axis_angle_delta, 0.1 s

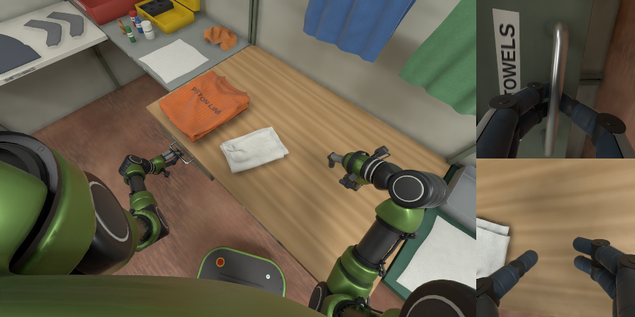R 450 -204 981, 35 7 -93, -51 -82 -26, 39, tips 0 -28 145, 12 27 146, -12 28 147. L 533 427 681, 82 -51 -25, -22 13 -97, 0, tips 0 3 143, 12 -2 145, -12 -2 145. Base. Head 15 60. Camera 98 19 1557, 48 13 -87, 26 -97 0

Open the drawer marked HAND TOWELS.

right position: 0.0 0.0 0.0; gripper: 3.9; thumb: 0.0 0.0 0.0; index: 0.0 0.0 0.0; middle: 0.0 0.0 0.0
left position: -0.8 0.5 0.2; rotation: 0.71 -0.68 0.16 0.1; thumb: 0.0 -1.6 -1.0; index: 0.0 1.3 -0.6; middle: 0.0 1.1 -0.6
head: -0.1 0.0
